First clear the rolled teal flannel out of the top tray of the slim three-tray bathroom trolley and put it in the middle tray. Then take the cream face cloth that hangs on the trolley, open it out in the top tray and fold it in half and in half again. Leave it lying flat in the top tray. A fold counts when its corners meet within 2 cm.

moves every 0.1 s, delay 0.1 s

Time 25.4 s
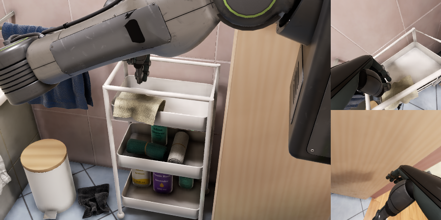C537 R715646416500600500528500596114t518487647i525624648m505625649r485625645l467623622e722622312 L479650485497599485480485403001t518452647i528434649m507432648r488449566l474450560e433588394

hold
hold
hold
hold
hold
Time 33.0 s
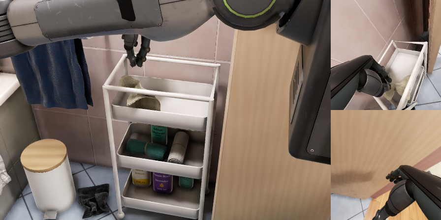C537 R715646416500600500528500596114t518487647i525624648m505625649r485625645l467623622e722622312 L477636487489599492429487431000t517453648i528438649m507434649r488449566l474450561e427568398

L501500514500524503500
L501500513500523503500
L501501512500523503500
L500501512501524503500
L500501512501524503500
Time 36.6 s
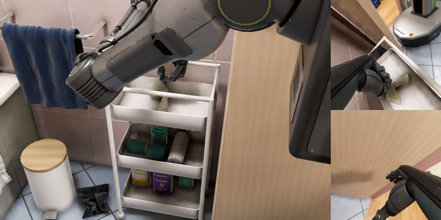C537 R715646416500600500528500596114t518487647i525624648m505625649r485625645l467623622e722622312 L500657495477595518408472526000t519451647i528440649m507434649r488449566l474450561e462611420

L530533493495499494500
L529533494494498492500
L528532495492498490500
L522527496493498490500
L516520497494498491500
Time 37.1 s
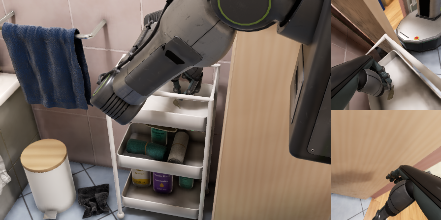C537 R715646416500600500528500596114t518487647i525624648m505625649r485625645l467623622e722622312 L512670492484598512405481527000t519451647i528440649m507434649r488449566l474450561e473621419

L509512498
L505505498498499497500
L502502499
hold
hold
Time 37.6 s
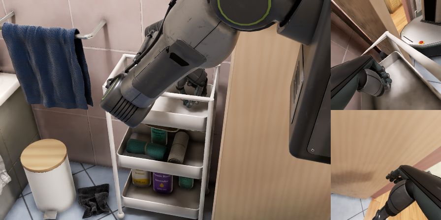C537 R715646416500600500528500596114t518487647i525624648m505625649r485625645l467623622e722622312 L518677491493600505404492525000t519451647i528440649m507434649r488449566l474450561e477623420

hold
Lt500496499i500500499m500502499r500500501l500500501
Lt499504500i501493501m501496500r500501505l501502503
Lt499514501i501486501m501489500r500503509l500501505
Lt499518501i501486501m501487500r500502506l501502506
Li500487500m500490500
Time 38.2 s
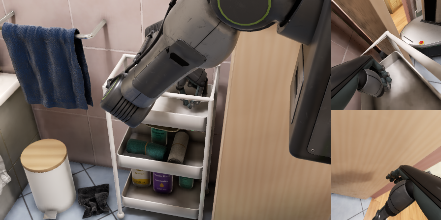C537 R715646416500600500528500596114t518487647i525624648m505625649r485625645l467623622e722622312 L518677491493600505404492525005t518454647i529433649m508430649r488451571l474452563e477623420

Lt500507500r500500502l500500502
Li499496500r500500502l500500502
Lr500500502l500500502
Lr500500503
Ll500500502
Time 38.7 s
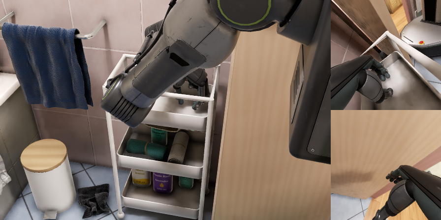C537 R715646416500600500528500596114t518487647i525624648m505625649r485625645l467623622e722622312 L518677491493600505404492525030t518468648i528421649m508420649r488452576l474453569e477623420

L500494499
L501486499499500501500l501501501
L494479501498501501500l501501501
L483476505497501499500
L467481508497501496500
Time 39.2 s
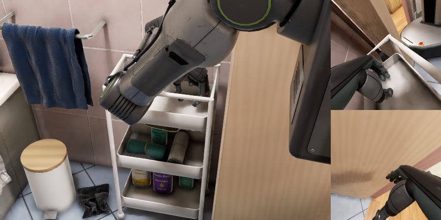C537 R715646416500600500528500596114t518487647i525624648m505625649r485625645l467623622e722622312 L517673491492600504404491526030t518468648i528420649m508420649r488452578l475454571e476622421

L452489512497501493500
L443496513497502491500
L440501514497502490500
L446506513498502491500
L457514510498501493500
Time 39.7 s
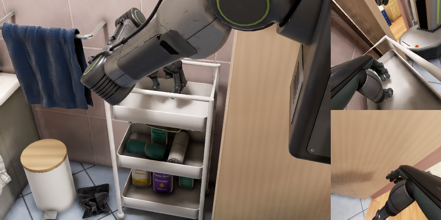C537 R715646416500600500528500596114t518487647i525624648m505625649r485625645l467623622e722622312 L497670496503600499404503528030t518468648i528420649m508420649r488452578l475454571e467612426

L472519506499501496500
L485522503
L494522500
L499520500
L500515499
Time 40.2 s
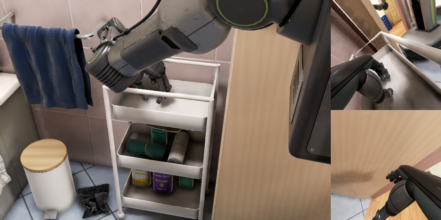C537 R715646416500600500528500596114t518487647i525624648m505625649r485625645l467623622e722622312 L488678499509600497405509529030t518468648i528420649m508420649r488452578l475454571e469608433

hold
hold
hold
hold
Lt500498500i500504500m500503500
Lt500497500i500505500m500505500
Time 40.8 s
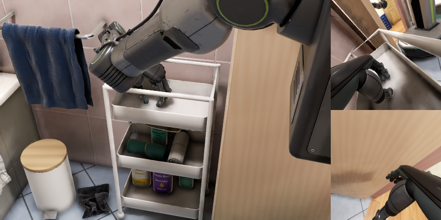C537 R715646416500600500528500596114t518487647i525624648m505625649r485625645l467623622e722622312 L488681499508600498405508530029t518467648i528420649m508420649r488452578l475454571e470609434

L501501499500500499500i500506500
Lt500497500i500506500m500505500
Lt500497501i500506500m500505500
Li500506500m500505500
Lt500496500i500506500m500505500
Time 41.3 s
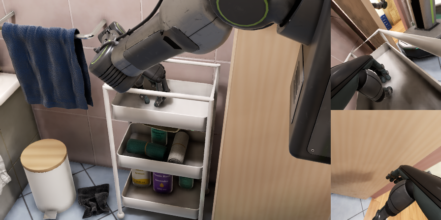C537 R715646416500600500528500596114t518487647i525624648m505625649r485625645l467623622e722622312 L488681499508600498405509530018t518464648i528429650m508428649r488452578l475454571e471609434

Lt500494500i500506500m500505500
Lt500494500i500507500m500505500
Lt500494500i500507500m500505500
Lt500494500i500507499m500505500
Lt500494500i500507499m500505500
